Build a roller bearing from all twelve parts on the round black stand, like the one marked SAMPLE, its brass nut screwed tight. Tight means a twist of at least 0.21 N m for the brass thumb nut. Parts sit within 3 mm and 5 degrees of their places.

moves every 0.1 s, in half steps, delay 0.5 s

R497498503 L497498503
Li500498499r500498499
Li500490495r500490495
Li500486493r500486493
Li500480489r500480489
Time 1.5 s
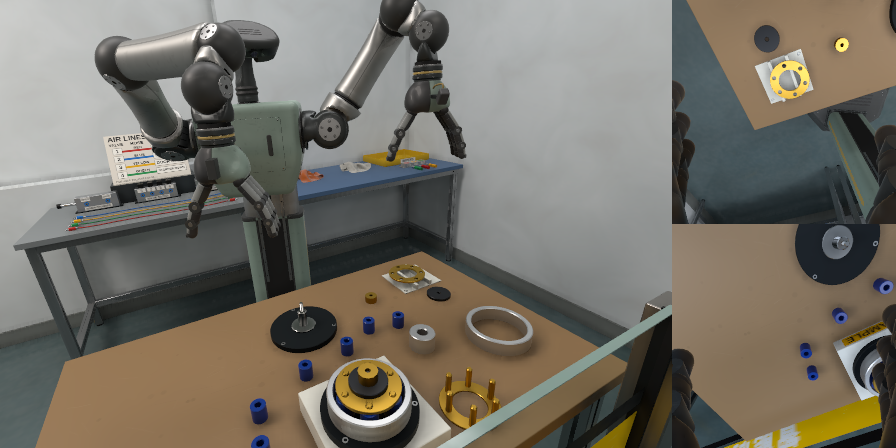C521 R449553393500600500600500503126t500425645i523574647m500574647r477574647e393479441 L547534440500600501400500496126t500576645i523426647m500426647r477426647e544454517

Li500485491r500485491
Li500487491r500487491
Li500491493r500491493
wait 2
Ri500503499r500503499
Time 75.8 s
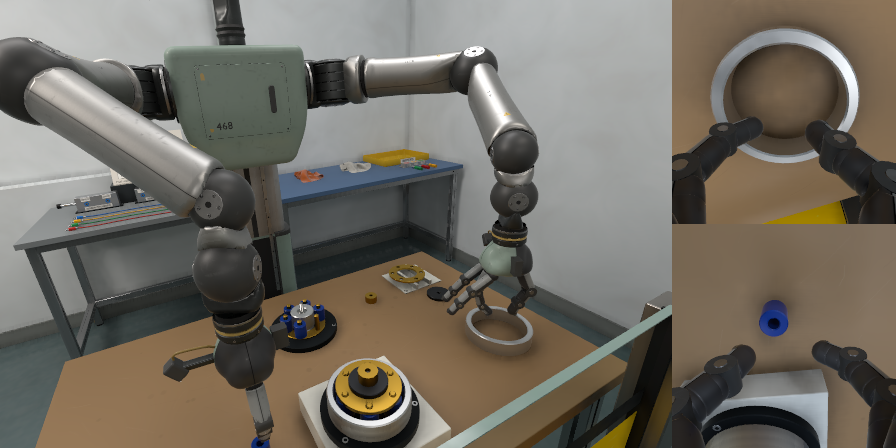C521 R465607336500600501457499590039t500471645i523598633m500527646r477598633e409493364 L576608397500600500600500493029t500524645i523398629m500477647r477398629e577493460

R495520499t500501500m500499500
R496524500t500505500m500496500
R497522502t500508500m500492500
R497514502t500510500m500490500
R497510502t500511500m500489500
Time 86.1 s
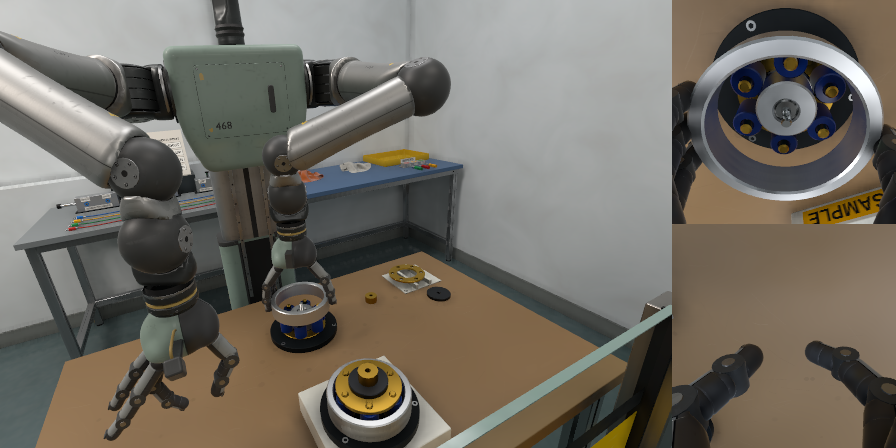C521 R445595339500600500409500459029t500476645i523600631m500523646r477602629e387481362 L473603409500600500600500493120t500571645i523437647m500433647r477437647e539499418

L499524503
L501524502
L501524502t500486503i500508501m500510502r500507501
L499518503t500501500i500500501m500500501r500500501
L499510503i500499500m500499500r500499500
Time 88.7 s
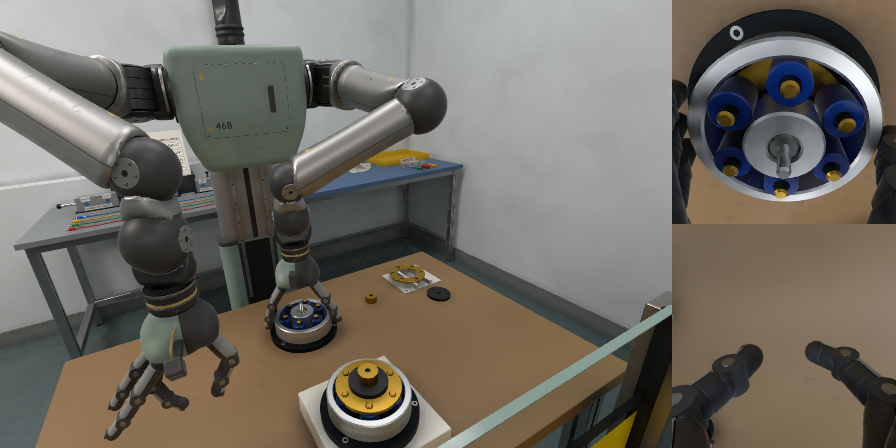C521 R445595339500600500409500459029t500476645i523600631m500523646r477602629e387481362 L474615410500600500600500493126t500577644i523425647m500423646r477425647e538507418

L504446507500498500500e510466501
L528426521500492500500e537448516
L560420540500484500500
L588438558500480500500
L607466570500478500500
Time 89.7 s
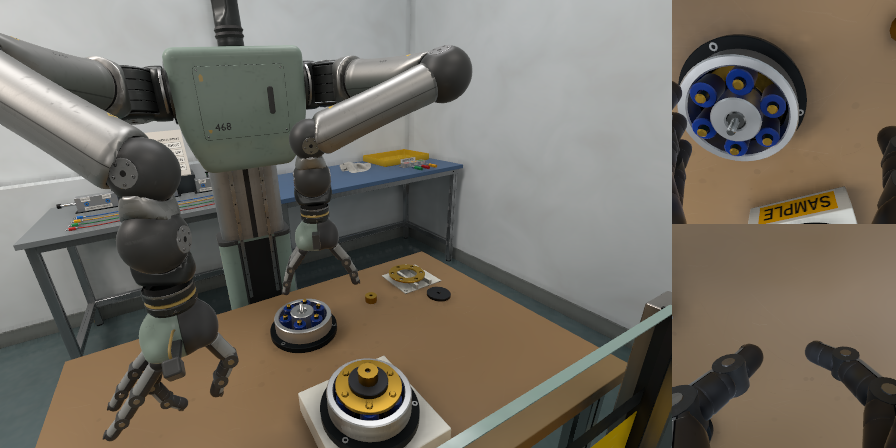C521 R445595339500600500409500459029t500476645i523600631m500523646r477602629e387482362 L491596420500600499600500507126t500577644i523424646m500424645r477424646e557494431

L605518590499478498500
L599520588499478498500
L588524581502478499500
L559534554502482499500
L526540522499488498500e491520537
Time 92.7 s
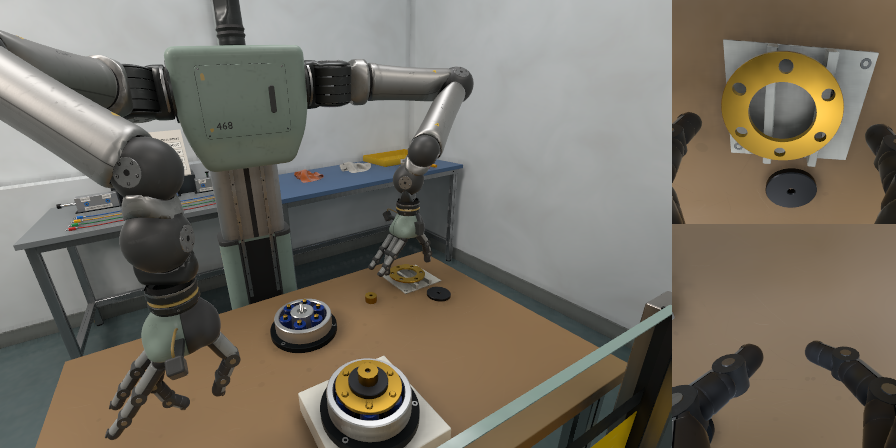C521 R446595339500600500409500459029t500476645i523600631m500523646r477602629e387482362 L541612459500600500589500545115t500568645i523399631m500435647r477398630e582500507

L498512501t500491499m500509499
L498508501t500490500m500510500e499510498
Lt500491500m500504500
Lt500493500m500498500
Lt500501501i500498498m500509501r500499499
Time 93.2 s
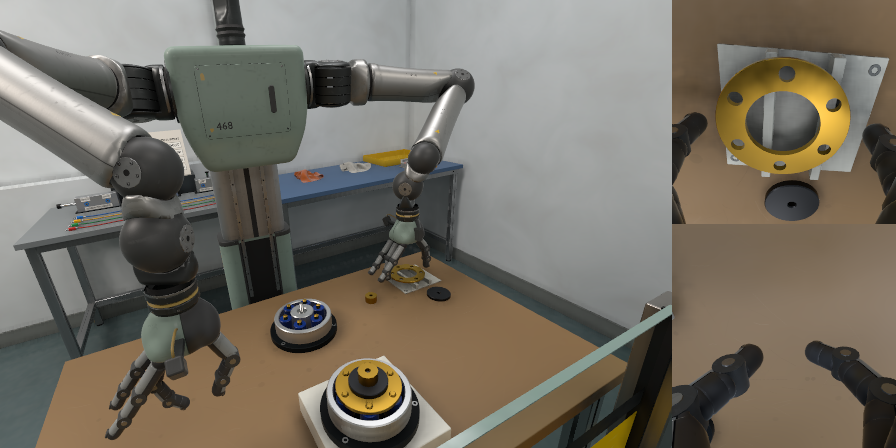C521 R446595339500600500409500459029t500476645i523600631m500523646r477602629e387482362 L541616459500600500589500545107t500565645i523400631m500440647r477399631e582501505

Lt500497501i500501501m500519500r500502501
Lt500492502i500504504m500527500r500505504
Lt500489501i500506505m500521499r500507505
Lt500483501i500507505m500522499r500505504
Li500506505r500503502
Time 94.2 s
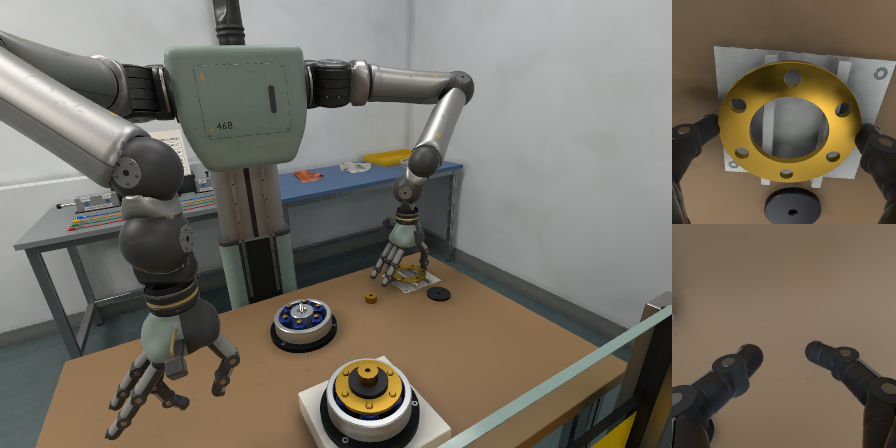C521 R446595339500600500409500459029t500476645i523600631m500523646r477602629e387482362 L541618459500600500589500545092t500559645i523408638m500449647r477410639e582503505

Li500504502r500502501
Li500505502r500502501
hold
L496486500
L493462500i500502501r500502501
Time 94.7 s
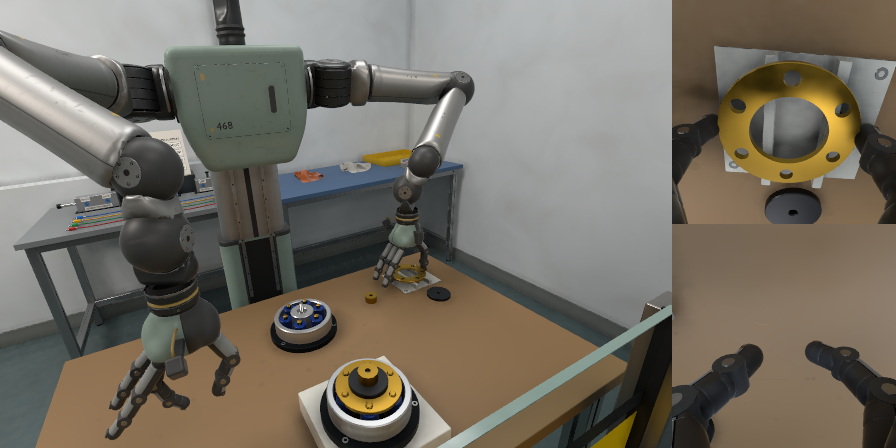C521 R446595339500600500409500459029t500476645i523600631m500523646r477602629e387482362 L541618459500600500589500545092t500559645i523417643m500449647r477415642e582503505

L472446484499506498500t500484501
L437446458500514500500
L409454434502520499500
L395462422502522499500e487508312
L391470419502522499500r500502501e465506306
L389474423502522499500e445498312
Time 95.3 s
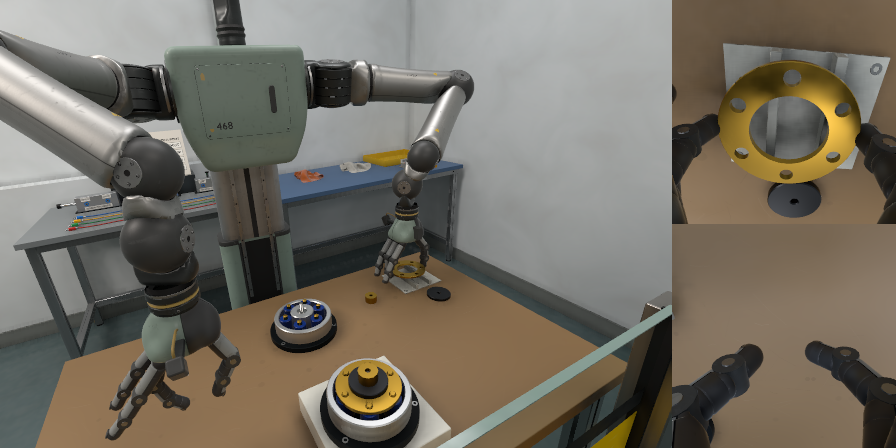C521 R446595339500600500409500459029t500476645i523600631m500523646r477602629e387482362 L539611458500600499590500543092t500559645i523422645m500449647r477417643e582501505

L388476426500522500500e424478322
L388476426500524500500e409462338
R498498504 L390478425500524500500e394458360
L391480422500522500500e393474386
L395494426498522501500e402496413
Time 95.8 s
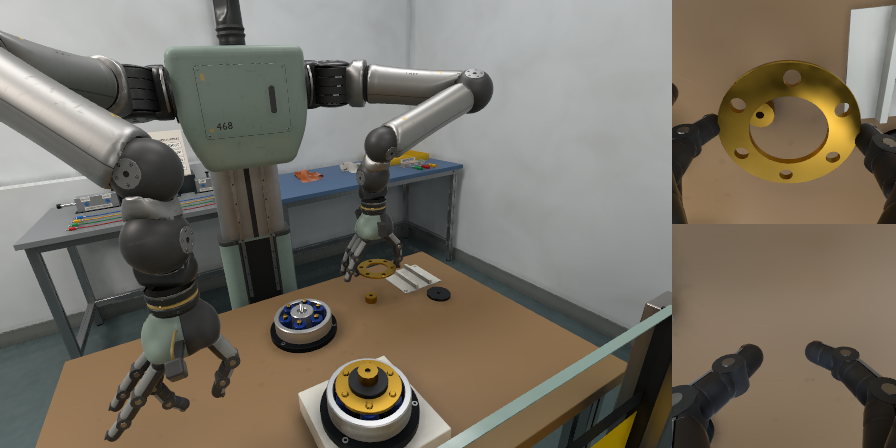C521 R446595339500600500409500459029t500476645i523600631m500523646r477602629e387482362 L512602438500600500597500525092t500559645i523422645m500449647r477419644e576503459

L400512430499522503500e405510430
L426530448499520503500
L465540476498514501500
L493536495
L502518503
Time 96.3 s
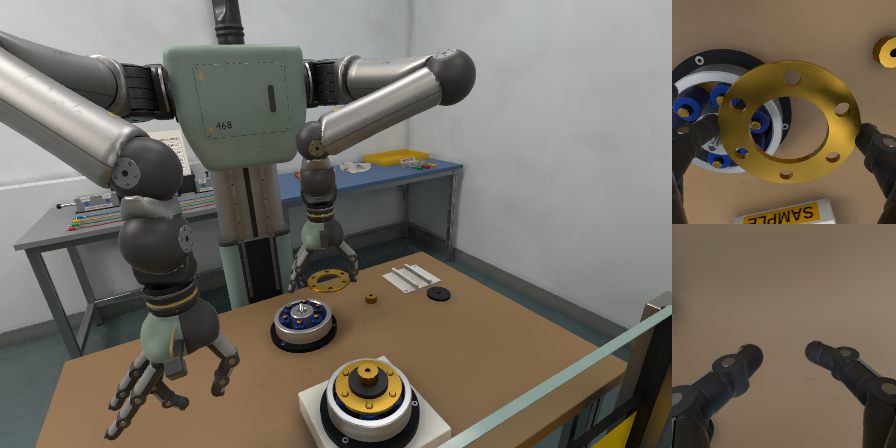C521 R445595339500600500409500459029t500476645i523600631m500523646r477602629e387482362 L483598417501600500600499504092t500559645i523422645m500449647r477419644e548496424

hold
hold
hold
hold
hold
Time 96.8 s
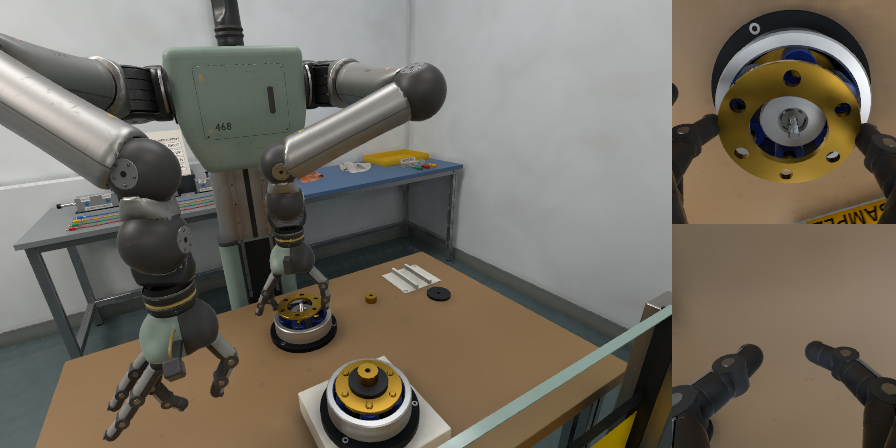C521 R445595339500600500409500459029t500476645i523600631m500523646r477602629e387482362 L472607409500600500600500493092t500559645i523422645m500449647r477419644e537502417

L502496503
hold
hold
hold
L501502502500504500500
L501506502500508500500
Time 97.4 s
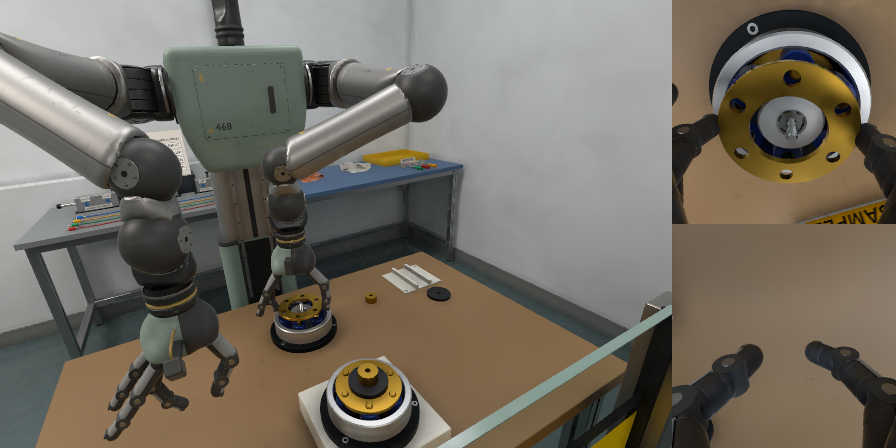C521 R445595339500600500409500459029t500476645i523600631m500523646r477602629e387482362 L472607410500600500600500493092t500559645i523422645m500449647r477419644e538502417

L502510503
L502510503
L501508502
hold
hold
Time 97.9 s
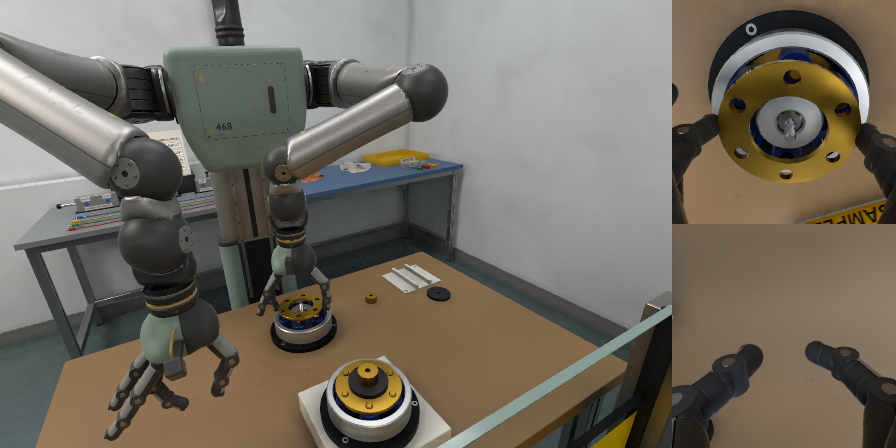C521 R445595339500600500409500459029t500476645i523600631m500523646r477602629e387482362 L473607410500600500600500492092t500559645i523422645m500449647r477419644e538502418

L499502503t500489501m500517500
Lt500496500m500506500
Lt500501500m500499500
hold
Lm500499500
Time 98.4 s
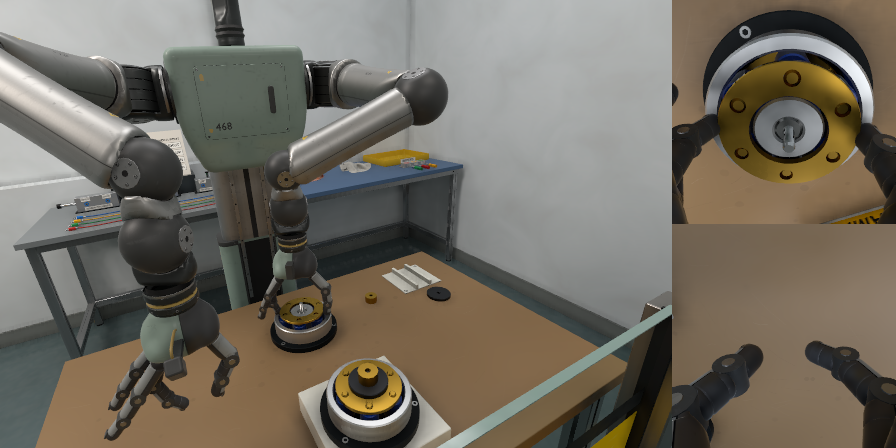C521 R445595339500600500409500459029t500476645i523600631m500523646r477602629e387482362 L473609410500600500599500490092t500559645i523422645m500449647r477419644e538503418

Lt500500501m500499500
L501500502t500501501m500498501
Lm500497501
hold
hold
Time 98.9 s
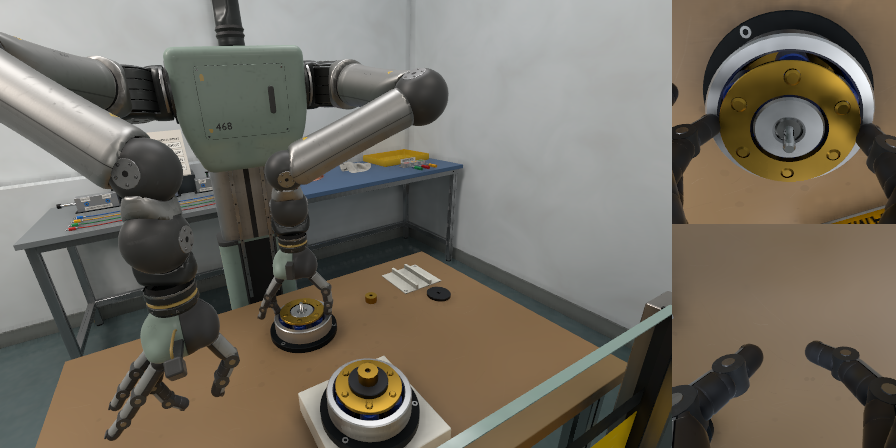C521 R445595339500600500409500459029t500476645i523600631m500523646r477602629e387482362 L473609410499600500599501490095t500561645i523422645m500448646r477419644e538503418

L499500503m500498500
hold
L499496503t500504499i500475484m500499499r500478485
L505476504t500500499m500504499
L516452507499498498500t500496499m500508499
L551444521500490500500t500492500m500510500
L591450533500484500500m500506500e587460559
L614474543500480500500t500494500m500506501e603468579
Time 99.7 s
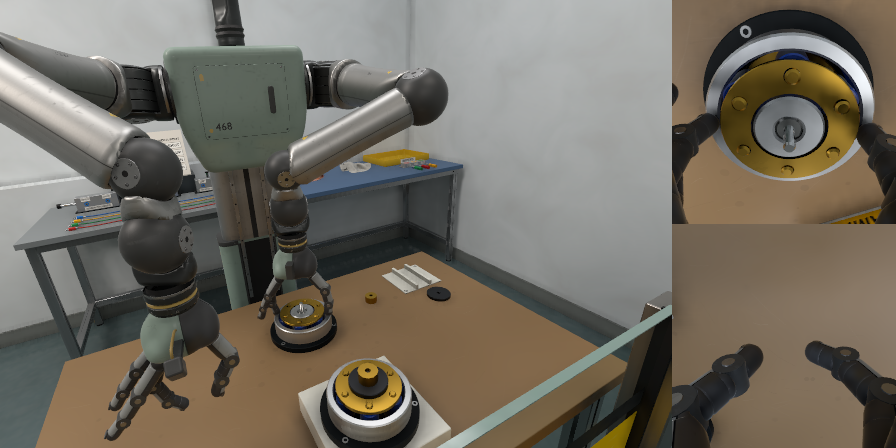C521 R445595339500600500409500459029t500476645i523600631m500523646r477602629e387482362 L473609410500600500600500490099t500563646i523417643m500446647r477414642e538503418

L625498546500480500500t500493499m500503500
L627514545500482500500t500491499
L627522545502482499500t500489500m500501500
L624526544500480500500t500498500m500506500e573502627
L626526543500480500500t500494501i500504503m500514499r500503502
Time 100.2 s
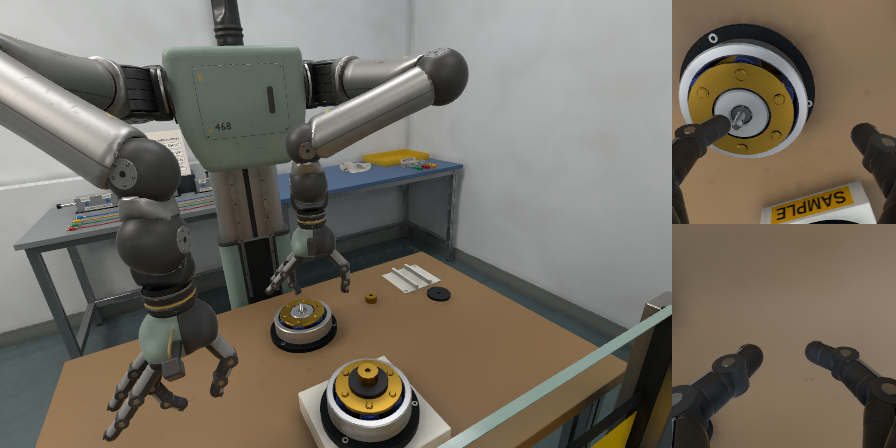C521 R445595339500600500409500459029t500476645i523600631m500523646r477602629e387482362 L490598415500600499600500501083t500557646i523398629m500456646r477398630e555494429

L623524542500480500500t500501500i500500499m500499500r500500499
L622526543499480498500t500497500i500499499
L619530543499480498500t500497499r500498498
L607530538500482500500
L579532529500482500500t500498500
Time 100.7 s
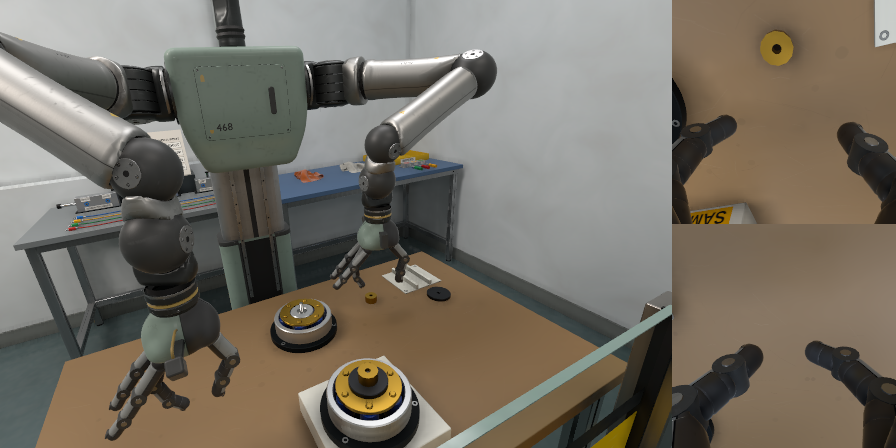C521 R445595339500600500409500459029t500476645i523600631m500523646r477602629e387482362 L525604427500600500598500519067t500548645i523399630m500463646r477399630e578495463

L546532515499482498500r500495495
L517518506501488497500
L504504502
hold
hold
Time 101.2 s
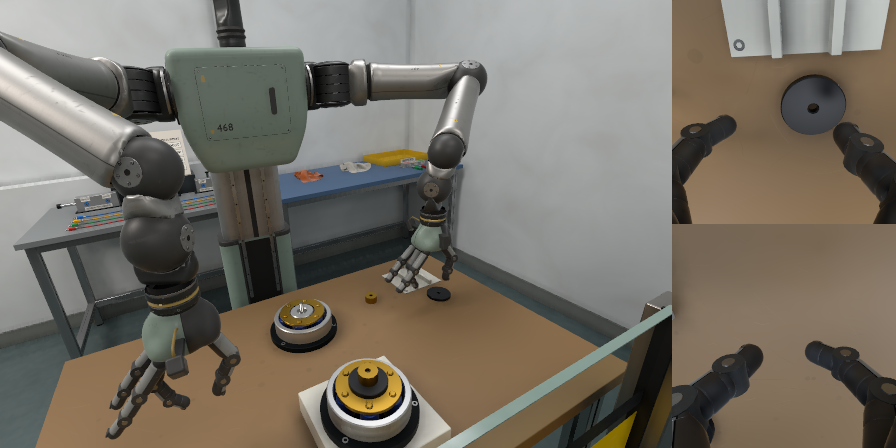C521 R446595339500600499409500459029t500476645i523600631m500523646r477602629e387482362 L555612437499600500593501536068t500544645i523397629m500458647r477403634e583498491

L497498502
hold
L496498500
L495498499
hold
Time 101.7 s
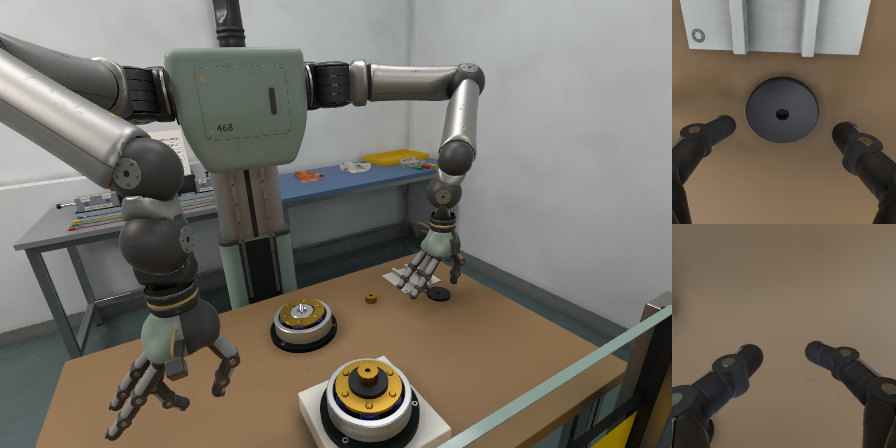C521 R446595339500600500409500459029t500476645i523600631m500523646r477602629e387482362 L557615437500600500591500541068t500544645i523398629m500458647r477402633e583499492

hold
L497498502
hold
L498502501
L498508501
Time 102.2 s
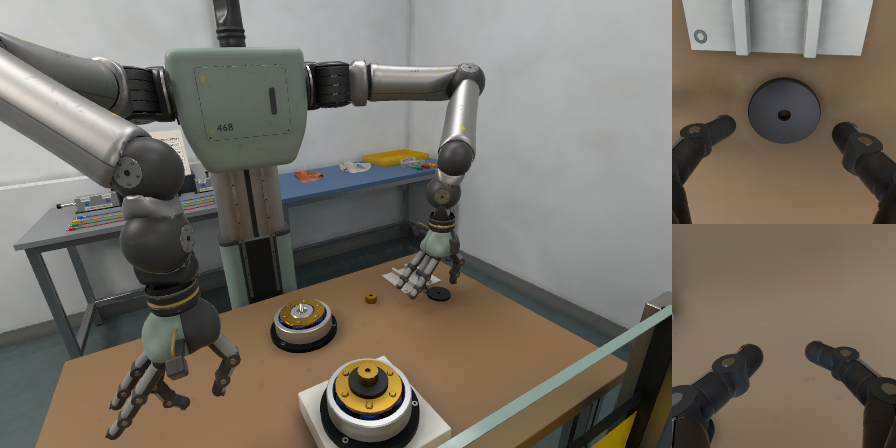C521 R446595339500600500409500459029t500476645i523600631m500523646r477602629e387482362 L557615437500600500591500541068t500544645i523398629m500458647r477402633e583499491

L498512501
L497512502
L497510502t500497500m500504500
L498506501t500495500m500505500
L498502501m500505500
Lt500495500m500505500
Lt500495500m500505500
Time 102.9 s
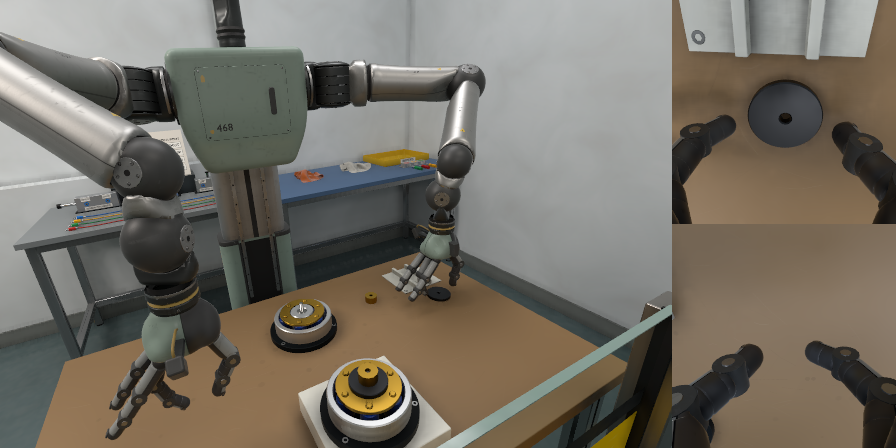C521 R446595339500600500409500459029t500476645i523600631m500523646r477602629e387482362 L557618437500600500591500541068t500544645i523398629m500458647r477402633e583500490

Lt500495500m500505500
Lt500495500m500505500
Lt500495500m500505500
Lt500495500m500501500
Lt500494499i500502502m500509498r500496497
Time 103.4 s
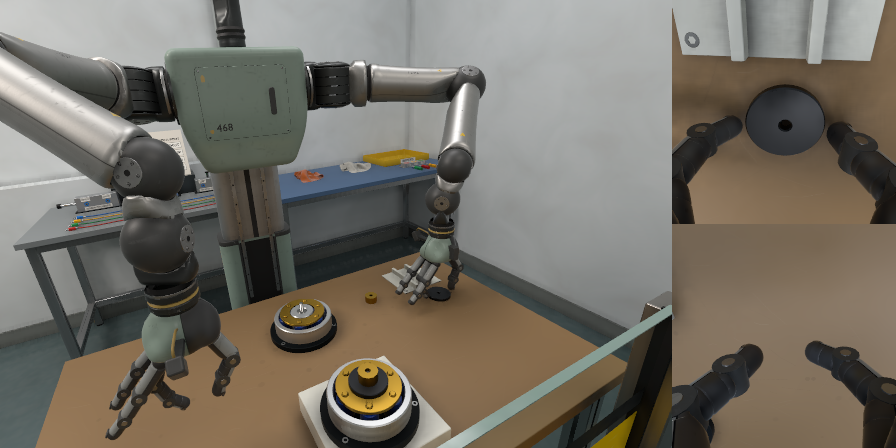C521 R446595339500600500409500459029t500476645i523600631m500523646r477602629e387482362 L557619437500600500591500541057t500539645i523398629m500464647r477402633e583500490

Li500504503r500497498
Lt500494498i500505504m500510498r500499499
Lt500494499i500505504m500509499
Lt500494499i500504503m500510498r500501501
Lt500494499i500504503m500510498
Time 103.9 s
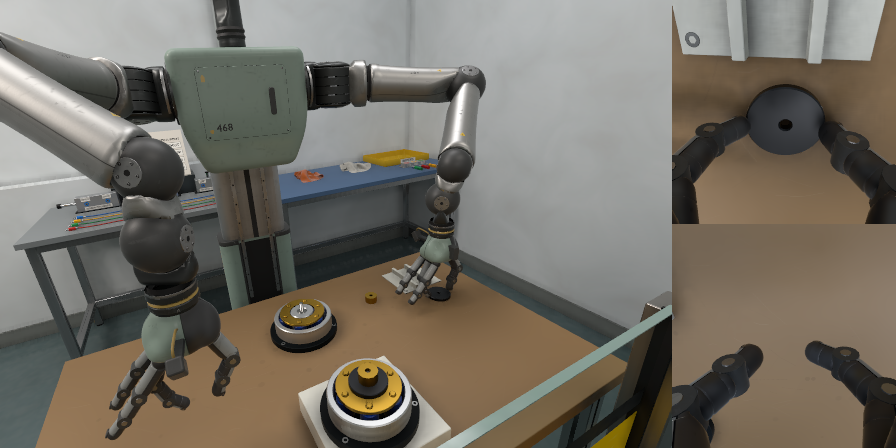C521 R446595339500600500409500459029t500476645i523600631m500523646r477602629e387482362 L557619437500600500591500541046t500533645i523398629m500469646r477402633e583500490

Lt500493499m500512497r500501500
Li500503502m500513497
Lt500492498i500503502m500514496r500501501
Lt500491498i500503502m500516496r500505503
Lt500490497m500517495r500506504
Lt500489497i500502502m500518494r500504502
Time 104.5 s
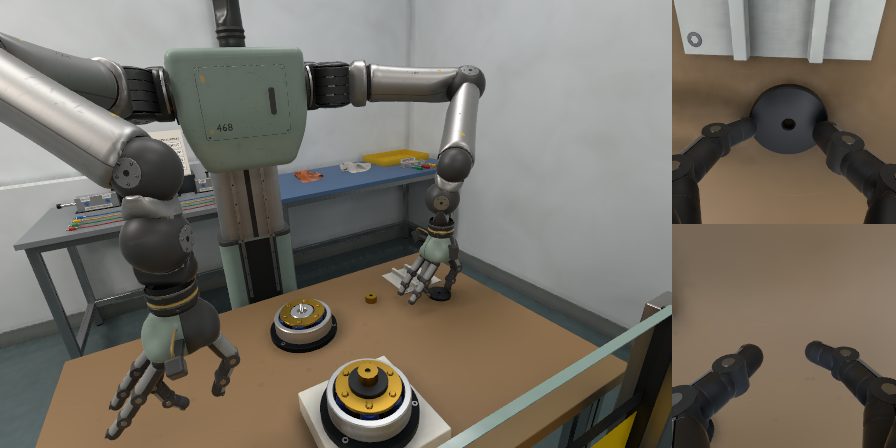C521 R445595339500600500409500459029t500476645i523600631m500523646r477602629e387482362 L557618437500600500591500541039t500530644i523406635m500473646r477403634e583500490

L497488502t500488497i500503502m500520494r500503502
L491466501
L466448489t500486496i500503502m500522492r500503502
L424444477t500485496i500502501m500523492r500503502
L395448466500500500500i500502501m500524491r500503502
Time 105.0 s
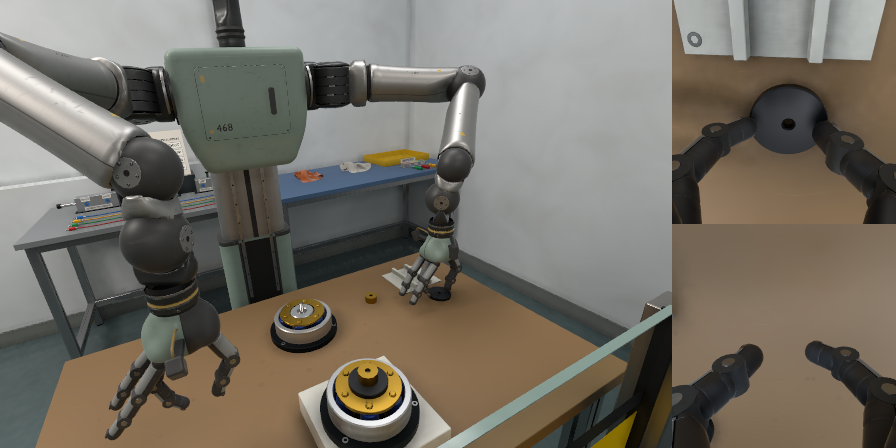C521 R446595339500600500409500459029t500476645i523600631m500523646r477602629e387482362 L557618437500600500591500541038t500529644i523409638m500473646r477409638e583500490

L379454461t500483495i500502501m500526491
L375460459i500502501m500527490r500502501e472494375
L375464459t500482494i500502501m500528489r500502501e459488364
L373466460
L370472459t500480494i500503501m500530488r500503501
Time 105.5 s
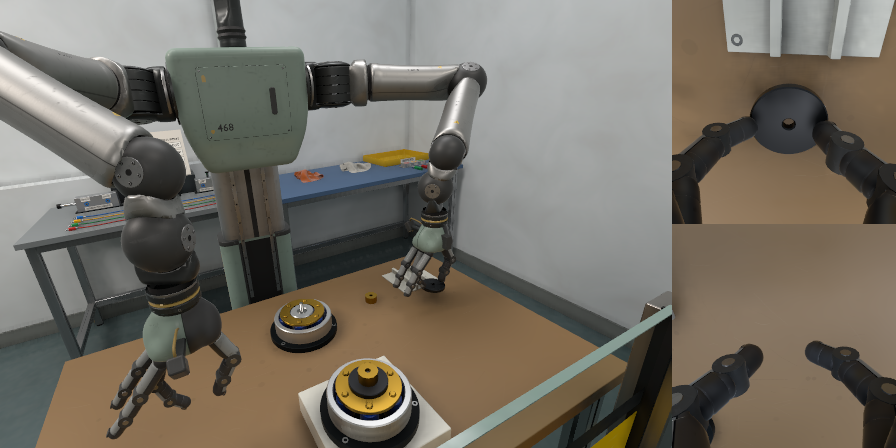C521 R446595340500600499409500459029t500476645i523600631m500523646r477602629e387482362 L546608434500600500591500541038t500530644i523413640m500473646r477412640e583498483

L369478460t500479493i500503502m500531487r500503502e413488363
L370482459t500478493m500533486e400474370
L375486459t500478492i500502501m500534485r500502501e395484389
L381490462e398496411
L401502472t500476492i500503501m500536484r500503501e407488431
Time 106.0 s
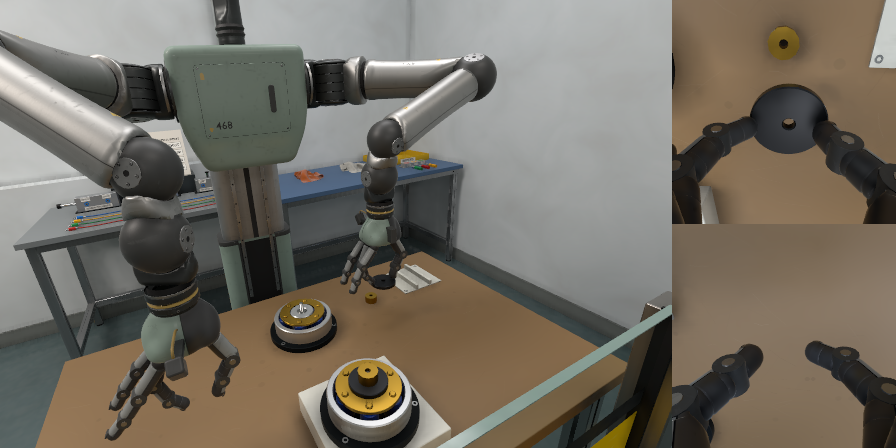C521 R446595339500600500409500459029t500476645i523600631m500523646r477602629e387481362 L513599422500600500591500541038t500530644i523415641m500474646r477415641e570496447

L433514480t500475491m500537483e433494455
L466518489e466504480
Li500502501r500502501
hold
hold
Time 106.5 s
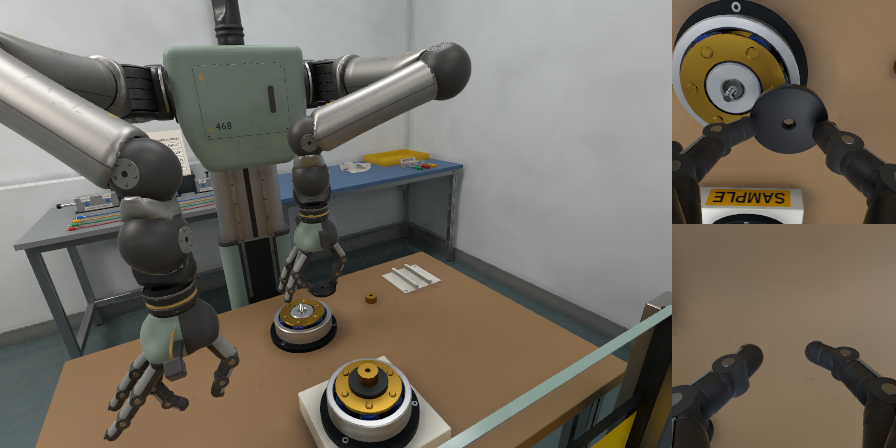C521 R445595339500600500409500459029t500476645i523600631m500523646r477602629e387481362 L479596411500600500591500541038t500530644i523419643m500474646r477419643e542492419

L499498503
L499500503
L502504503
L502508503
L502510503
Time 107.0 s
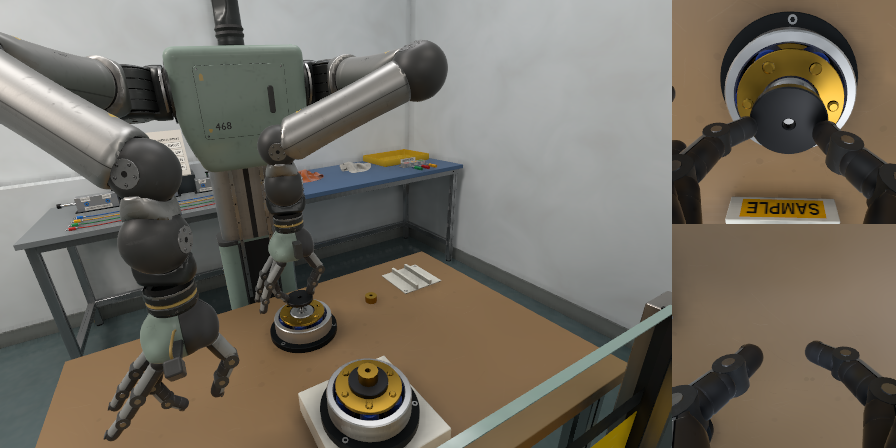C521 R445595339500600500409500459029t500476645i523600631m500523646r477602629e387481362 L473598409500600500591500541038t500530644i523421644m500474646r477421645e537492417

L501512502
L501518502
L499520503
L499516503
L499508503
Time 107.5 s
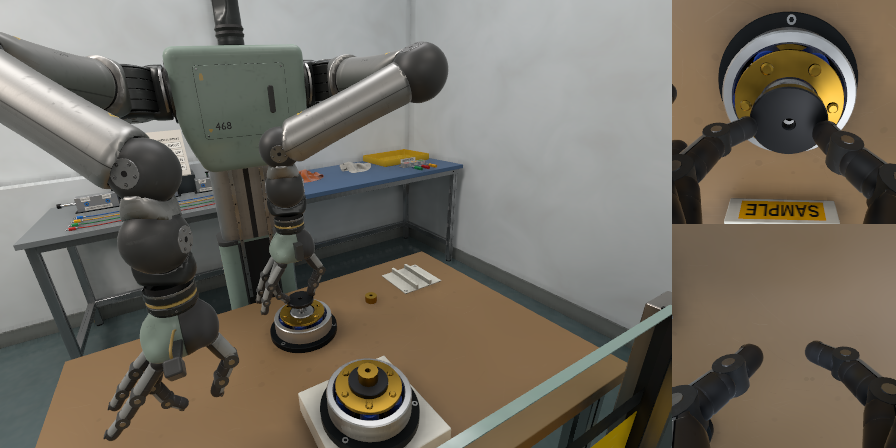C521 R445595339500600500409500459029t500476645i523600631m500523646r477602629e387482362 L473600409500600500591500541038t500530644i523422645m500474646r477422645e537494417

L499502503
hold
hold
hold
hold
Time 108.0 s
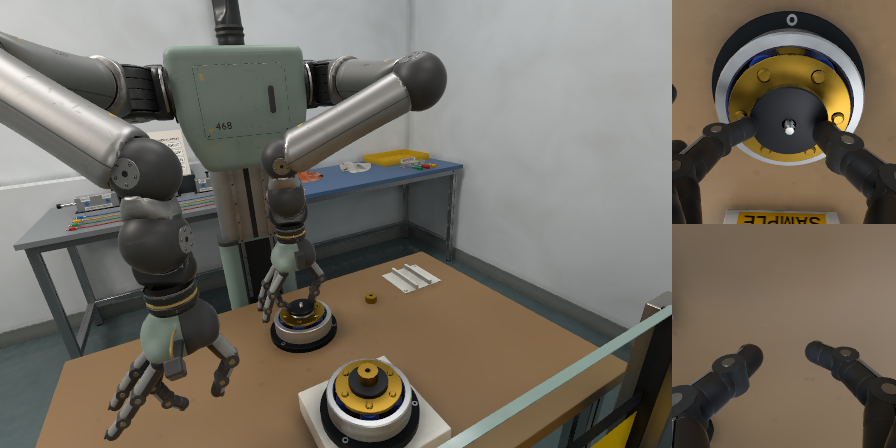C521 R445595339500600500409500459029t500476645i523600631m500523646r477602629e387482362 L473605409500600500591500541038t500530644i523422645m500474646r477422645e537497416

L502498503
hold
L502498503
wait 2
Lt500478492i500498499m500533485r500498499
Lt500490497i500490495m500517494r500489494
Lt500504500i500484491m500497500r500479487
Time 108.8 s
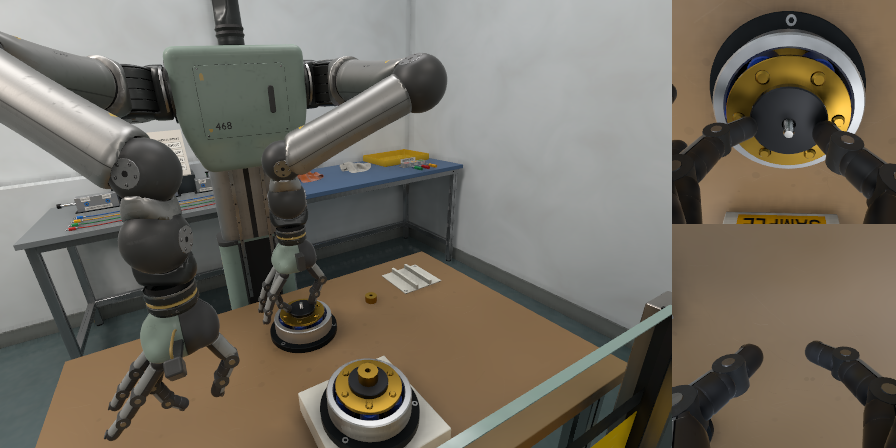C521 R445595339500600500409500459029t500476645i523600631m500523646r477602629e387481362 L473605409500600500591500541038t500530644i523422645m500474646r477422645e537498417

Lt500509500i500481488m500490500r500483489
Lt500510501i500485489m500488501r500488491
Li500490492r500493494
Lt500504500i500495496m500496500
Lt500501500
Lm500501500
hold
Lr500499500
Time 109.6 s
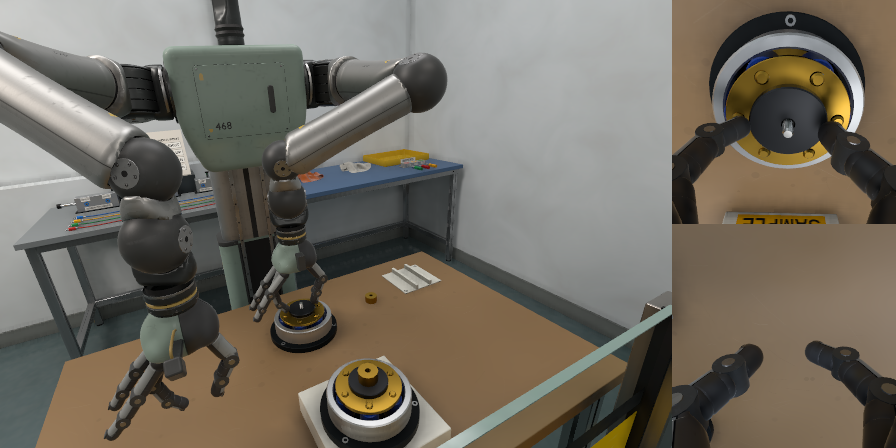C521 R445595339500600500409500459029t500476645i523600631m500523646r477602629e387481362 L473605409500600500591500541054t500537645i523401632m500464647r477401632e537497417

L501496502
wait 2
L501488506t500497500m500504500
L504468507t500495500m500505500
L524460518500508500500t500495500m500505500
L556468537500518500500t500495500m500505500e554464534
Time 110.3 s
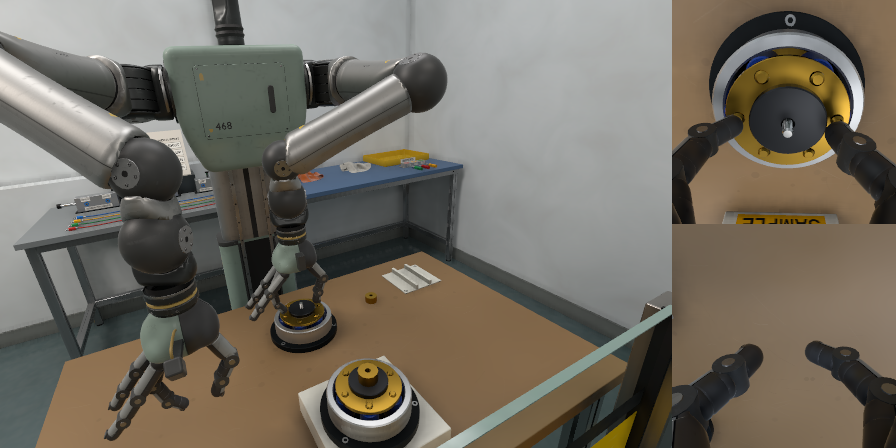C521 R445595339500600500409500459029t500476645i523600631m500523646r477602629e387482362 L473605409500600500591500541058t500539645i523397629m500463647r477397628e537497417

L582482554500524500500t500498500m500504499
L596498563500526500500t500492499i500502502m500513497r500502502
L600514565500528500500t500498500i500501500m500501500r500501500
L596532563500528500500
L588544558502528499500i500498498r500498498
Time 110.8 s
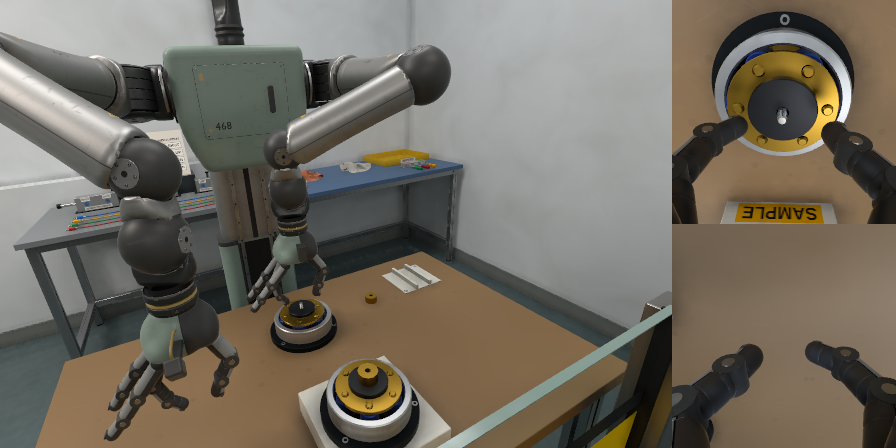C521 R445595339500600500409500459029t500476645i523600631m500523646r477602629e387481362 L477599412500600500593500537049t500535645i523397629m500468647r477397629e543491420

L578548552502526499500i500498498r500498498e564542595
L562548540499528498500e552548588
L538542527499528498500i500496496m500499500r500496496e528548560
L517528513499520498500i500496496r500496496e513532531
L505512504500510500500e503516514
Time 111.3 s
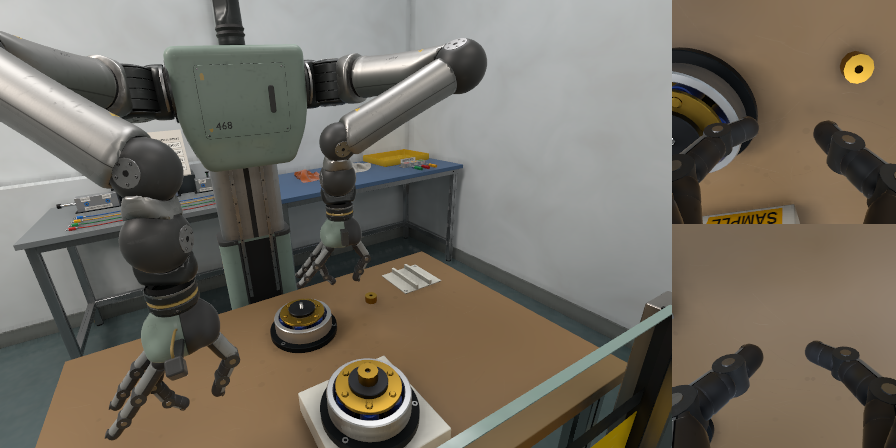C521 R446595339500600500409500459029t500476645i523600631m500523646r477602629e387482362 L503602428499600500599501512041t500531645i523401632m500472647r477401632e567493442

L500502500e499504503
hold
hold
hold
L496508500500480500500
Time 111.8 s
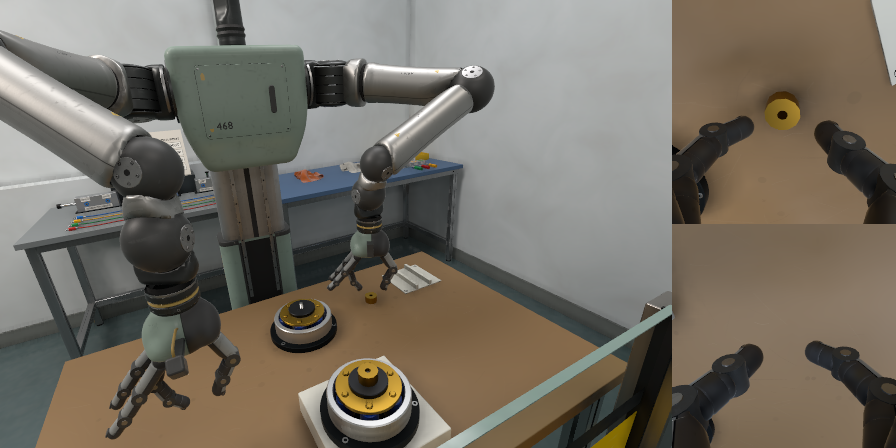C521 R446595339500600500409500459029t500476645i523600631m500523646r477602629e387482362 L515613435500600500600500490042t500531645i523401632m500471647r477401633e575503457

L493518500500462500500t500498500m500502500
L493522500500472500500t500495500m500506500
L497522499t500491500m500509500
L498516501t500489500m500511500
L499510503t500494500i500496497m500504500
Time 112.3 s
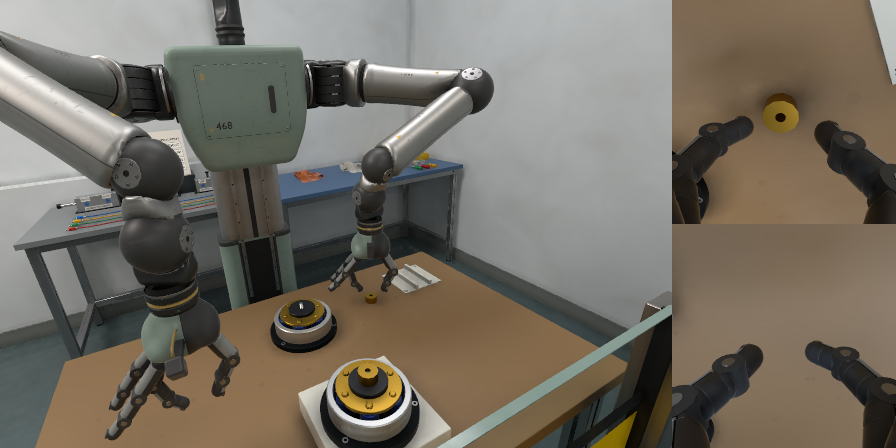C521 R445595339500600500409500459029t500476645i523600631m500523646r477602629e387482362 L515614435500600500600500496043t500531645i523401633m500471647r477401633e575504457

Lt500493498i500497498m500511497r500497497
Lt500485494i500501500m500524489r500499500
Lt500476489i500505504m500536480r500503502
Lt500476489i500507505m500536480r500505504
Lt500475489i500505504m500537480r500506505
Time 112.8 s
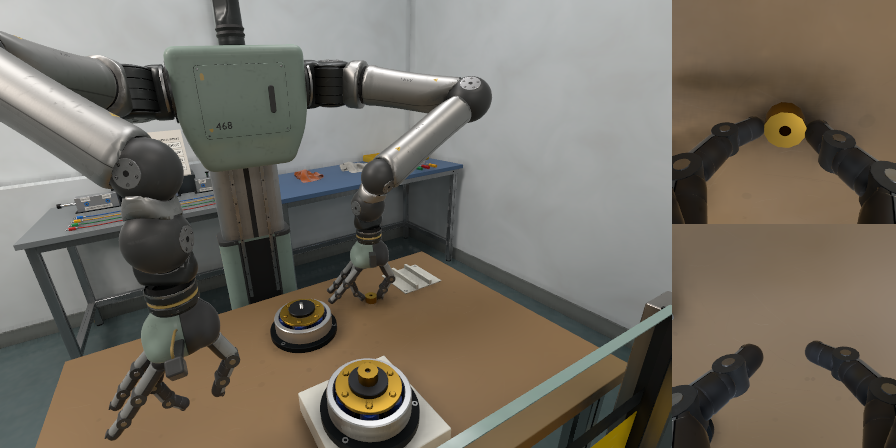C521 R445595339500600500409500459029t500476645i523600631m500523646r477602629e387482362 L514619435500600500600500508026t500523645i523401632m500479647r477401633e574508456

Li500503502r500507505
Li500501501r500505503
Lr500503502
L497498499i500502501r500504503
Li500501501r500505503
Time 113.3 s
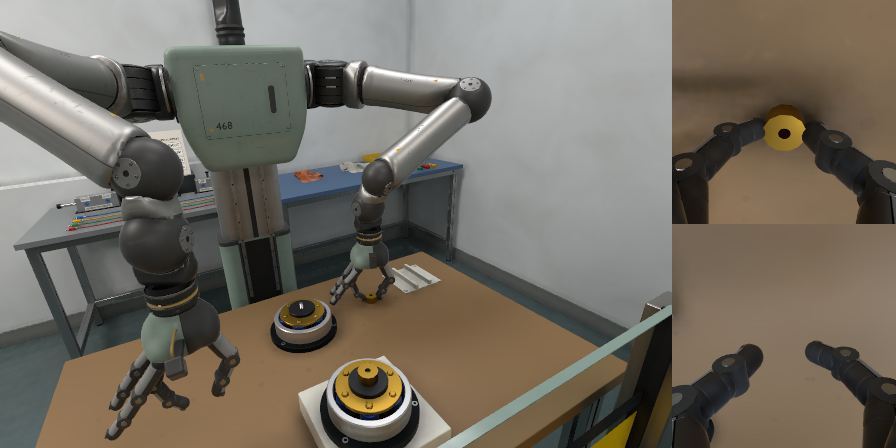C521 R445595339500600500409500459029t500476645i523600631m500523646r477602629e387482362 L514619435500600500600500508022t500521644i523409639m500481646r477406636e574508457

L498498501i500501501r500502501
Li500502501
L498486501499498498500i500501500r500501500
L497466502
L484444493500484500500r500504502
L462428478500462500500i500495497r500504502e480464454
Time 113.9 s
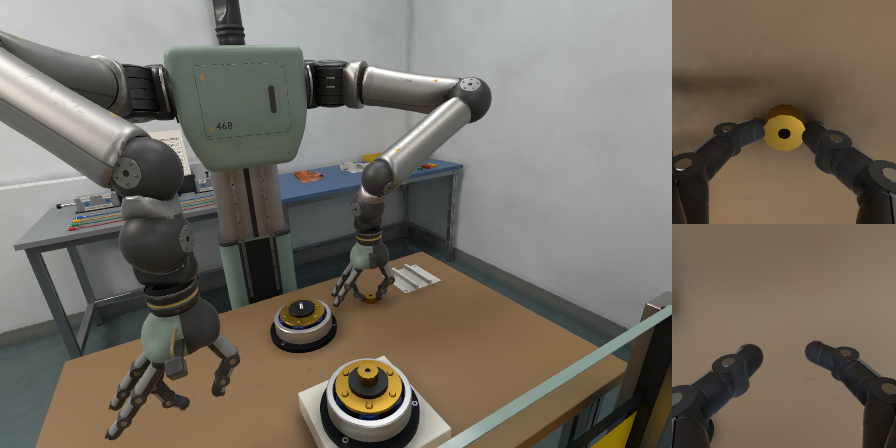C521 R445595339500600500409500459029t500476645i523600631m500523646r477602629e387482362 L514619435500600500600500508022t500521644i523411640m500481646r477414642e574508456

L437426462500446500500e462462422
L416438449500442500500r500503501e442472402
L404454442501442502500e420466393
L401466439501442502500r500503501e408460396
L402476441500440500500e406474409
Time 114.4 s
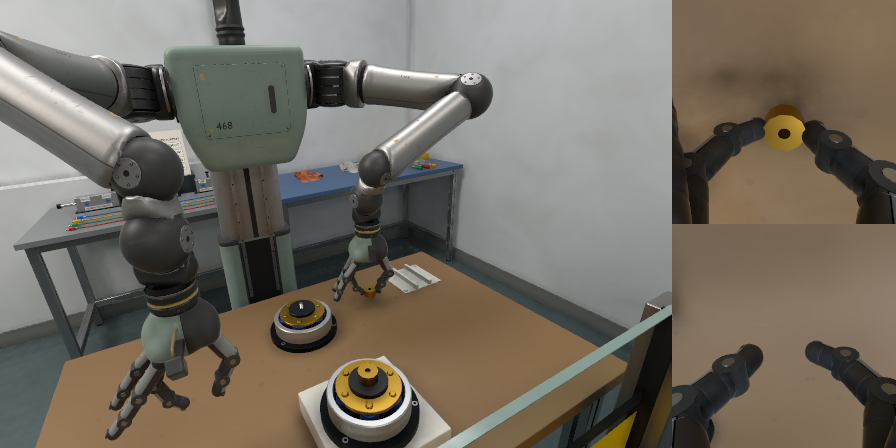C521 R446595339500600499409500459029t500476645i523600631m500523646r477602629e387482362 L510609432500600499598500521022t500521644i523416643m500481646r477417643e572503452

L408488444500440500500e408482424
L427502457501442502500e428496447
L453516470499442503500e454514471
L477518488498456501500
L494508497498480501500
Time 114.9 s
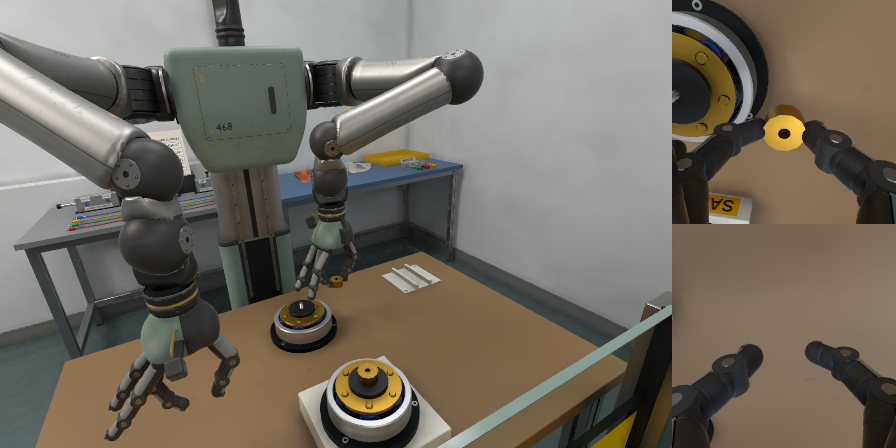C521 R445595339500600500409500459029t500476645i523600631m500523646r477602629e387481362 L488598418500600500576500565022t500521644i523412641m500481646r477421645e551494425

hold
hold
hold
hold
hold
